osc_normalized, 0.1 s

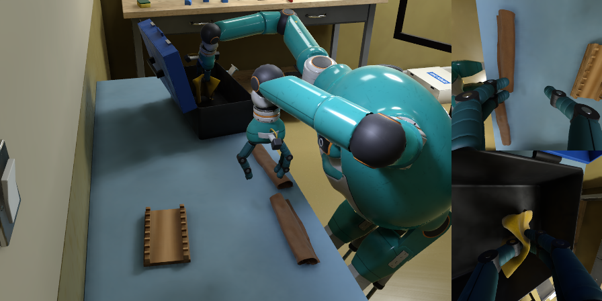R 413 -600 115, 5 -49 -87, 9 -86 50, 0, tips 0 -9 146, 12 4 148, -12 5 147. L 397 170 170, 0 0 -100, 100 -1 0, 57, tips 0 38 146, 12 -37 147, -12 -36 147. Base. Camera 688 1075 788, -18 -84 -51, -98 21 0

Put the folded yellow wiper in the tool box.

[-0.001, 0.025, -0.025, -0.023, 0.006, 0.001, 1.00, 0.000, 0.000, 0.000, 0.000, 0.000, 0.000, 0.000, 0.000, 0.000, 0.000, 0.000, 0.000, 0.000, 0.000, 0.000, 0.09, 0.000, 0.000, 0.000, 0.000, 0.000, 0.000, 0.000, 0.000, 0.000, 0.000, 0.000, 0.000]
